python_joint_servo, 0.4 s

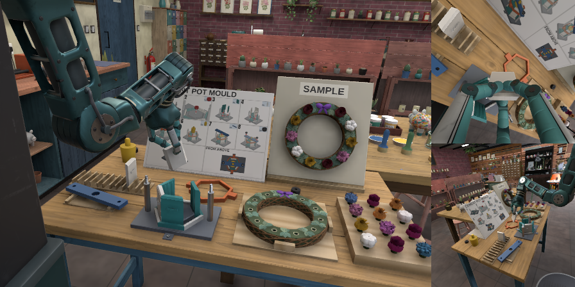R joints 24 8 105 36 -110 65, 459 -103 182, 34 -16 -93, 9 -98 20, 7, tips 0 -8 149, 7 4 151, -17 10 152. Torso joints 820. Base. Camera -337 -325 520, 92 11 -37, 14 -99 4
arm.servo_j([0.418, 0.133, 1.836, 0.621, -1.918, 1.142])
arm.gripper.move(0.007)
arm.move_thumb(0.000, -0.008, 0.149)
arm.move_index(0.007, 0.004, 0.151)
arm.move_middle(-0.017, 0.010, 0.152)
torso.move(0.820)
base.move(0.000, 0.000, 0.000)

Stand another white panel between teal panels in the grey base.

arm.servo_j([0.513, 0.280, 1.542, 0.692, -1.811, 1.625])
arm.gripper.move(0.000)
arm.move_thumb(0.000, -0.002, 0.146)
arm.move_index(-0.007, -0.004, 0.142)
arm.move_middle(0.000, 0.000, 0.143)
